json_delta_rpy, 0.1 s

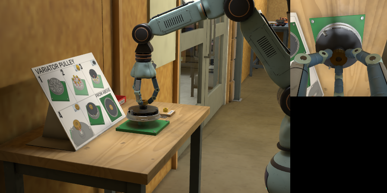R 495 108 107, 0 0 -100, -85 52 0, 30, tips 0 -23 147, 20 12 146, -19 12 146. Base. Camera -123 1498 486, 39 -89 -23, -92 -40 0

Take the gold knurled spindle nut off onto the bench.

{"arm": {"rotation": {"roll": 0.0, "pitch": 0.0, "yaw": 7.4}, "grip": 0.10}}
